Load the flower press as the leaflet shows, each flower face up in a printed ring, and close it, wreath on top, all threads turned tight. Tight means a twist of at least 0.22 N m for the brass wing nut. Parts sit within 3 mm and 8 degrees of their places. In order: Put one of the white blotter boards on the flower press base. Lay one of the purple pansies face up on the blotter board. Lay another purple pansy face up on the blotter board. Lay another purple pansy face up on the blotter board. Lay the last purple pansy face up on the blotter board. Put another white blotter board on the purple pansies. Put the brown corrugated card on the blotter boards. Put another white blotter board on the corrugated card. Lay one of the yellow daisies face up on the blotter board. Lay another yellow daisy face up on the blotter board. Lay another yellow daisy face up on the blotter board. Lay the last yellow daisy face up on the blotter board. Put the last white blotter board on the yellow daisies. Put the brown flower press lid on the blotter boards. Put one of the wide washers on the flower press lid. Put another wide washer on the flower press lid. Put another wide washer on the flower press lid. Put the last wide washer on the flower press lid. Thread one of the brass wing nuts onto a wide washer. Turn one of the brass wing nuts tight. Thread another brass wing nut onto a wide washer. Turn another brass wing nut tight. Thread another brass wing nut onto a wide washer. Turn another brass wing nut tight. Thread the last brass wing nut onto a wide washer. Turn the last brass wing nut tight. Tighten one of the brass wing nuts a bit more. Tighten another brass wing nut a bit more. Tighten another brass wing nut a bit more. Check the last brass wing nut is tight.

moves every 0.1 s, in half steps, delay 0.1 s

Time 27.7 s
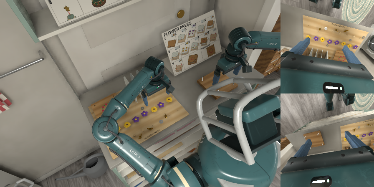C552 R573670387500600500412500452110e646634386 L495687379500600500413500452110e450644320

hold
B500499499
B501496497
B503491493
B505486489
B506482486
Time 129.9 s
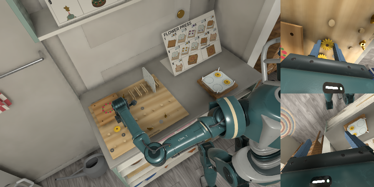C552 R659670420500600501401500485110e727635394 L449745376500600500549500413040e490693314

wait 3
L500482500e500508503
L508466503
L547470524
L588482545
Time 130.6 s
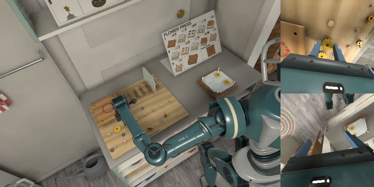C552 R659670420500600501401500485110e727635394 L449741377500600500549500413040e490694314

L605488555e495496511
L609488558498502499500e491496520
L610488556e486490530
L610488556e483480537
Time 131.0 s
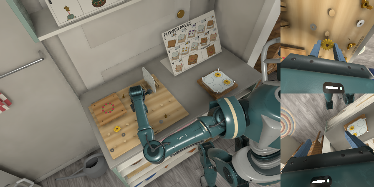C552 R659670420500600501401500485110e727635394 L473737389499600500548500412040e489693316

L610488556e481474548
L610488559
L610488559
L611488557
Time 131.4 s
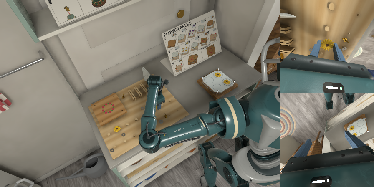C552 R659670420500600501401500485110e727635394 L497735402499600500548501412040e485688326

L610488556500500497500
L609488558
L609488558e509440612
L609488558
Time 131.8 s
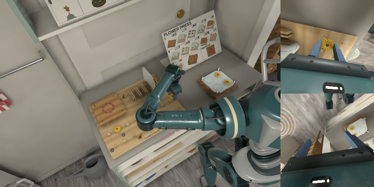C552 R659670420500600501401500485110e727635394 L520732414499600500548500412040e483677347

L609488558
L609490558
L610488559e557454614
L610486559
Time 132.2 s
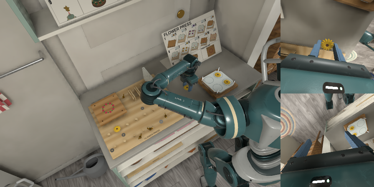C552 R659670420500600501401500485110e727634394 L544730427499600500548500412040e489666372

L608486559500500500500
L608490559
L607492556
L593500549
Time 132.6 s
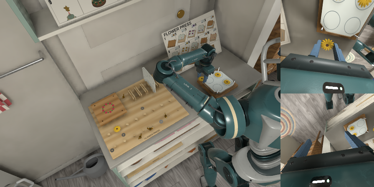C552 R659670420500600501401500485110e727635394 L568727439499600499548500412040e505659395

L562524534e555504547
L529544518
L508534506
L502514501
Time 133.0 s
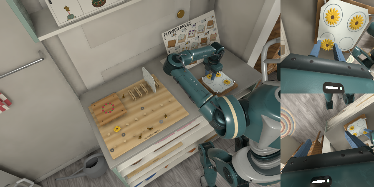C552 R659670420500600501401500485110e727635394 L579733445499600499548500412040e518660406

hold
hold
hold
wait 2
L502514501500498500500
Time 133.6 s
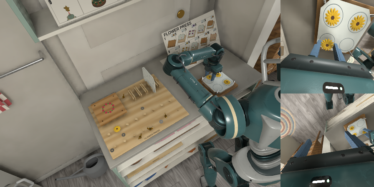C552 R659670420500600501401500485110e727635394 L579734445500600500548500412040e518660406

L500526503
L500526503
L500518500501500498509
hold
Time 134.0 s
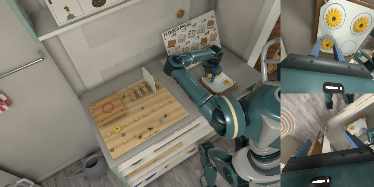C552 R659670420500600501401500485110e727635394 L579738446500600500548500412040e518662407

hold
hold
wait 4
L500484500
L498464499500500500507
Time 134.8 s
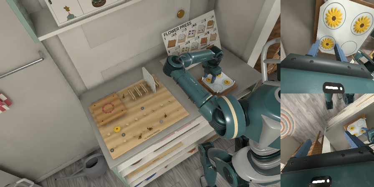C552 R659670420500600501401500485110e727635394 L579739446500600500548500412049e518663407

L487444494
L472436485
L440454470499502502500
L412480455499504502500e428494432
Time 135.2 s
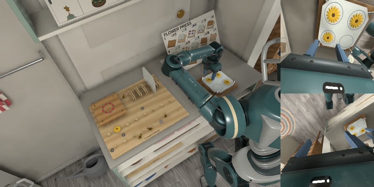C552 R659670420500600500401500485110e727635394 L576728444500600501548500412056e514659403

L395500447498504499500e418506415
L390508444498504499500
L387510442500504500500
L387508442499504502500
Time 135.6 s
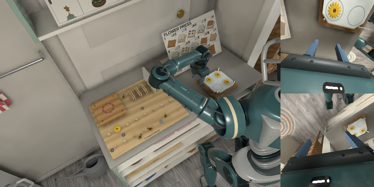C552 R659670420500600500401500485110e727635394 L555726433501600500546500411056e497660385

L387508442499504502500
L389508443499504502500
L389510443499504502500
L389510443499504502500
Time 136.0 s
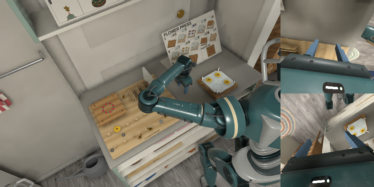C552 R659670420500600500401500485110e727635394 L533728422501600500544500410056e485670360

L386508443499504502500
L386508443499504502500
L386510443500504503500
L385510445500504503500e517552421
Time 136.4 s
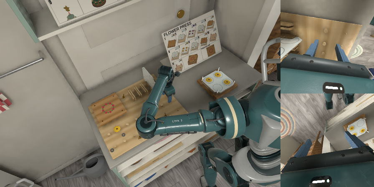C552 R659670420500600500401500485110e727635394 L506730408501600500540500409056e483682336

L383508444499504502500
L385508445499504502500
L384510442499504502500
L384508442499504502500e513516468
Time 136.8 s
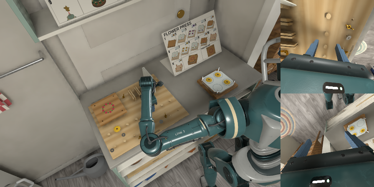C552 R659670420500600501401500485110e727634394 L481732395500600500538500407056e487691321

L381508443499504502500e509514480
L383508444500504503500e505508489
L384508442500504503500e500502500
L387508444
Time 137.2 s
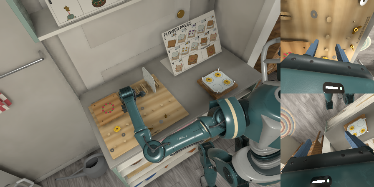C552 R659670420500600500401500485110e727635394 L457734382501600500535500406056e489694316

L403516453499502502500
L425524464
L457518481499502504500
L482506494
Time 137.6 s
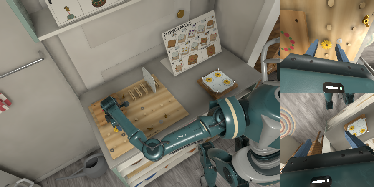C552 R659670420500600501401500485110e727635394 L437737372501600500533499406056e488692318

hold
hold
hold
hold
hold
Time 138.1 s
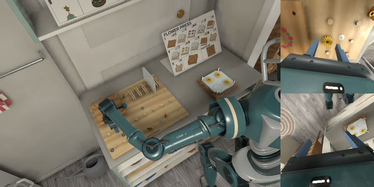C552 R659670420500600501401500485110e727635394 L434738371499600500532500405056e488692319

L500514500501500498497
L498526499501500498496
L498530499
L500526497500500500497e501506498
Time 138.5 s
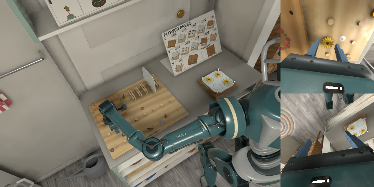C552 R659670420500600501401500485110e727635394 L434741371500600500532500405052e488692318

L501516498e500506500
Le499504502
hold
L500500500500500500497
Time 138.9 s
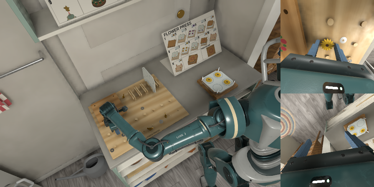C552 R659670420500600501401500485110e727635394 L434745371500600500532500405049e488692318

L500500500500500500496
L500500500500500500497
hold
L500500500500500500497
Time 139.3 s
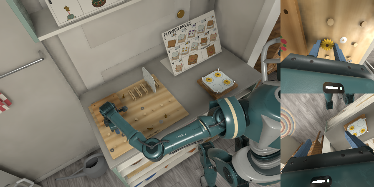C552 R659670420500600501401500485110e727635394 L434745370500600500532500405043e488693318

hold
L500500500500500500497
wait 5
L500482500
L508468503
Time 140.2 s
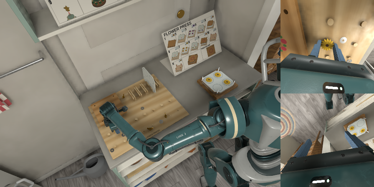C552 R659670420500600501401500485110e727635394 L434745370500600500532500405040e488693318

L549470520
L593484534e513520475
L615488542e515524476
L619488543e510512483
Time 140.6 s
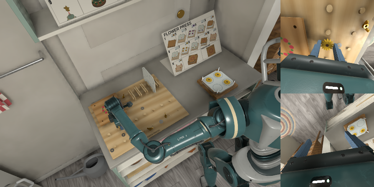C552 R659670420500600501401500485110e727635394 L441739374500600500532500405040e490694315

L619490543e503504495
L619492543500500497500e499504504
L619490543e494494513
L621490544e488488524
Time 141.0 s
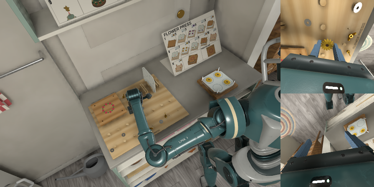C552 R659670420500600501401500485110e727634394 L470737384499600500532500405040e491696313

L621490544e483482537
L618488545500500497500e478472548
L618490545e475464559
L621490544e475454573
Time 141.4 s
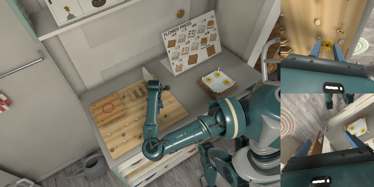C552 R659670420500600501401500485110e727635394 L495734394499600500532500405039e487692320

L619488543
L621488544
L620490546498500499500e493430617
L618490545e509422629
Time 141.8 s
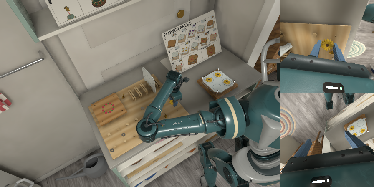C552 R659670420500600501401500485110e727635394 L521732403499600500532501405039e483680339

L616488543
L619488543
L622490545
L618490545e570450623
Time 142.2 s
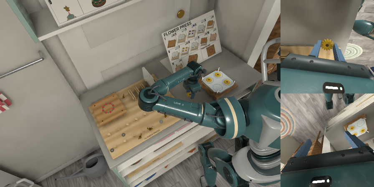C552 R659670420500600501401500485110e727635394 L547730413499600500532500405039e488665368

L618490545e581456614
L618490545e591466604
L615492545e596476593
L606500541e592486578
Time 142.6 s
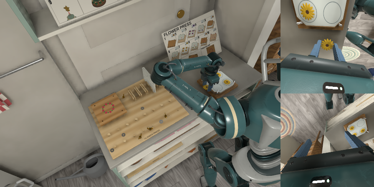C552 R659670420500600501401500485110e727634394 L569728421499600500532500405040e505655393

L569524527
L532544513
L511536505
L503516502
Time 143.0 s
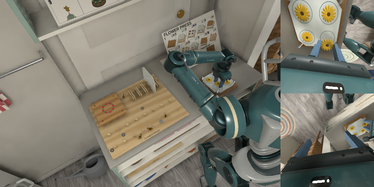C552 R659670420500600501401500485110e727635394 L588732429500600500532500405040e519656406

hold
hold
hold
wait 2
L504512501
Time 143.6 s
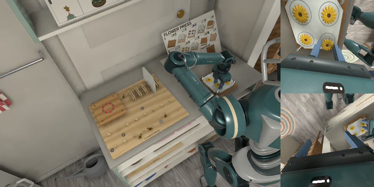C552 R659670420500600501401500485110e727635394 L588734429500600500532500405040e519657406

L508524503499500502500
L506526502
L502518501500500500509
L500510500
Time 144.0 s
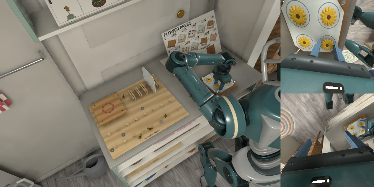C552 R659670420500600501401500485110e727635394 L589737429500600500532500405040e521659408

hold
L500500500
hold
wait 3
L500482500
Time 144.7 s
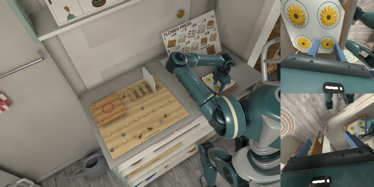C552 R659670420500600501401500485110e727635394 L589739429500600500532500405049e521659408

L492464501500504500480
L449460506500520500500
L405462513500536500500
L382462517501544498500e416500425
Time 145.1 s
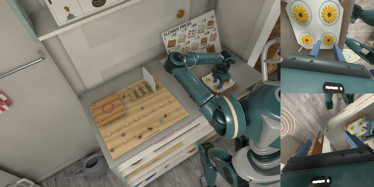C552 R659670420500600501401500485110e727635394 L585733430500600500526500403037e517657405

L382464517500546500500
L382464517500546500500
L380464517500546500500
L381464519502546501500
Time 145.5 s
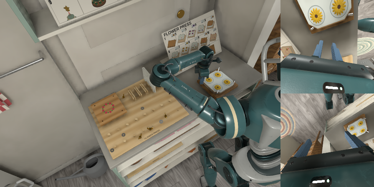C552 R659670420500600501401500485110e727634394 L559725433500600500492500400029e499659388

L381462519500546503500e466510441
L378462519500546503500e474506447
L380464520502546501500e480508456
L380464520500546500500
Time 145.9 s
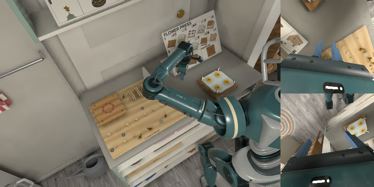C552 R659670420500600500401500485110e727635394 L533717437500600500459500409029e491662374

L380462520500546503500
L381462519500546503500
L381464519502546501500
L378464519502546501500e504490505
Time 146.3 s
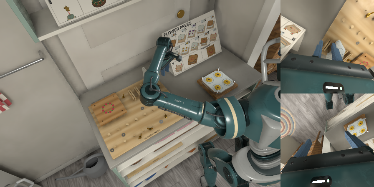C552 R659670420500600501401500485110e727635394 L507709441501600500430500428029e488664369

L391466518500542503500
L432478513500526503500
L475492507500510503500
hold
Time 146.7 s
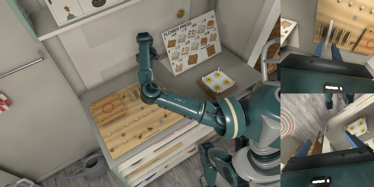C552 R659670420500600501401500485110e727635394 L485702444501600500413501451029e489662370

hold
hold
hold
hold
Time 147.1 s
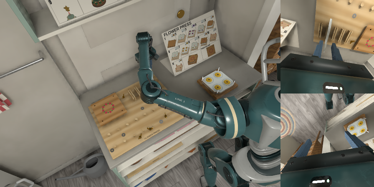C552 R659670420500600501401500485110e727635394 L484702444500600500413500451029e489662371

L498520503500500500490
L495540507500502500500
L495548504
L499540502
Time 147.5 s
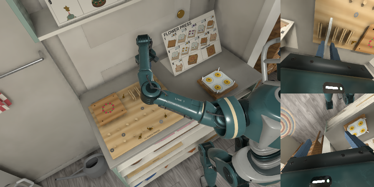C552 R659670420500600501401500485110e727635394 L484707445500600500412500452019e489664371

L500524500
hold
hold
L500500500500500500482
hold
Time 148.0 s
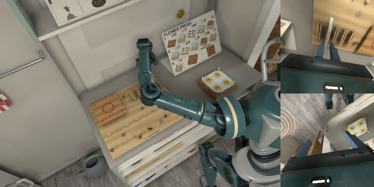C552 R659670420500600501401500485110e727635394 L484712445500600500412500452019e488666370

hold
hold
hold
hold
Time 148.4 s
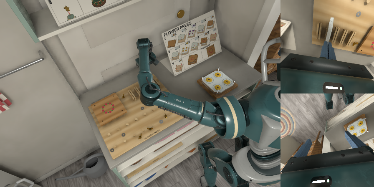C552 R659670420500600501401500485110e727635394 L484712445500600500412500452001e488666370

L502478501
L502456501
L501446498
L510450497502500497500
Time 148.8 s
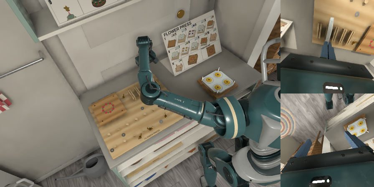C552 R659670420500600501401500485110e727635394 L484707445500600500412500452001e489664371

L554474487509500484500
L600498473516500470500e477518442
L619510464521500463500e475526431
L625510462521500461500
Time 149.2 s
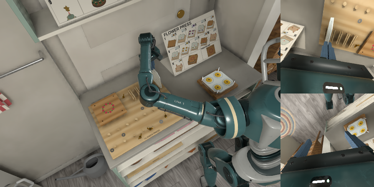C552 R659670420500600500401500485110e727634394 L495701442511599507413513452001e487665365

L627508463519498460500
L624506463521498461500
L625508462521500461500
L624506463521500461500
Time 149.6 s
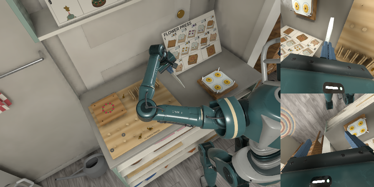C552 R659670420500600500401500485110e727635394 L518703436534592520420540455001e483672352

L624506463521500461500
L620506465519500462500
L617508477517500466500
L609514494514500473500
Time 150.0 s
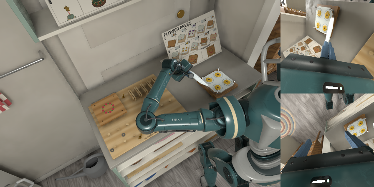C552 R659670420500600500401500485110e727635394 L549704427560572535437569465001e483679341

L599522516506500485500e502480553
L586528534
L578530543
L567528538
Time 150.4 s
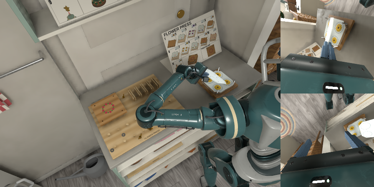C552 R659670420500600501401500485110e727635394 L570709430568562539446578470001e483675352

L543518523
L516506509
hold
hold
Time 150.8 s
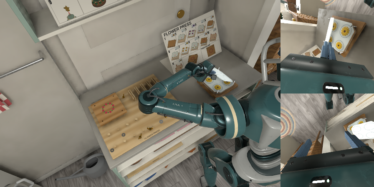C552 R659670420500600501401500485110e727635394 L580712435568562539446578470001e486672364

hold
hold
hold
L514516508
L528528515501502498500
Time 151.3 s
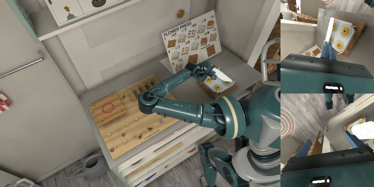C552 R659670420500600501401500485110e727635394 L580713435568562539446579470001e486672364

L526530516
L513524509500500500519
L506512502
hold
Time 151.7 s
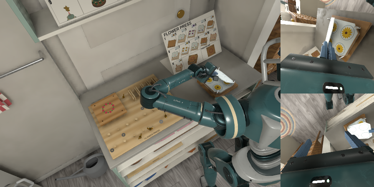C552 R659670420500600501401500485110e727635394 L584719438569561539446579470008e488672371

hold
L497504500
L491520496e497502493
L483536493
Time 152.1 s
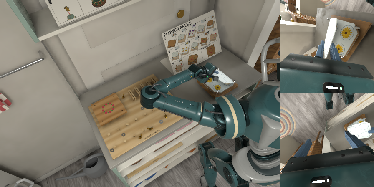C552 R659670420500600501401500485110e727635394 L584720438569561539446579470020e488672371

L481542492
L484544491
L486544492
L487542494
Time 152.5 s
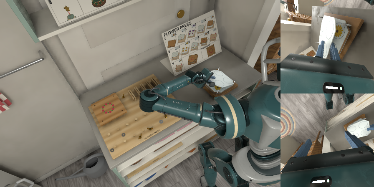C552 R659670420500600501401500485110e727635394 L581729436569561539446579470020e487675369

L492530497
L495520497
L487512494
L478504489
